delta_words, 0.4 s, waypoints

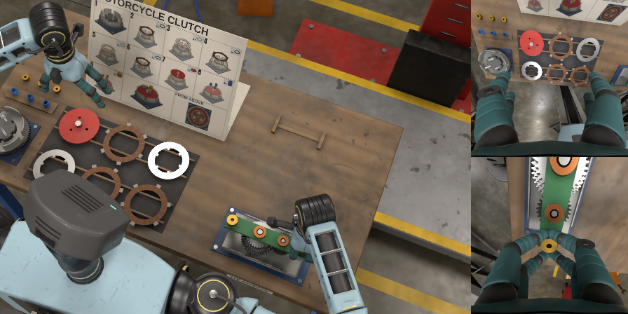R 172 1372 447, 0 100 0, 23 0 97, 0, tips 18 -9 131, 19 5 131, -19 6 130, -19 -6 131. L -339 1159 738, 0 100 0, 96 0 -29, 112, tips 19 66 131, 19 -66 131, -19 -66 131, -19 66 131. Base. Camera 1466, 1 90 44, 100 -1 0

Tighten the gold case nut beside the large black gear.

R right 1 down 1 cw 58 open 1t500506497i500490495m500490495r500510495 L right 0 B500500500
